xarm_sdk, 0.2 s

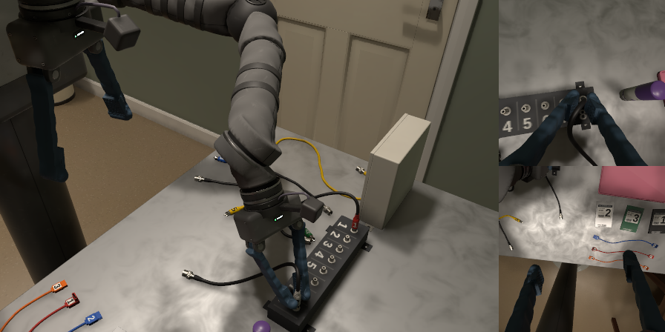R 400 -115 339, 0 0 -100, 16 -99 0, 124. L 655 -13 60, 45 -21 -87, -40 -91 1, 10. Camera 803 -422 660, -38 68 -62, 87 49 0
right.set_servo_cartesian([400.3, -115.1, 338.5, -180.0, 0.0, 9.5])
right.set_gripper_position(850)
left.set_servo_cartesian([654.9, -12.6, 59.6, 179.6, -29.6, -23.7])
left.set_gripper_position(69)

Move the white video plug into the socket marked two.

right.set_servo_cartesian([399.7, -114.9, 338.7, -180.0, 0.0, 9.5])
left.set_servo_cartesian([654.9, -12.4, 76.6, 179.6, -30.0, -23.7])
left.set_gripper_position(1)
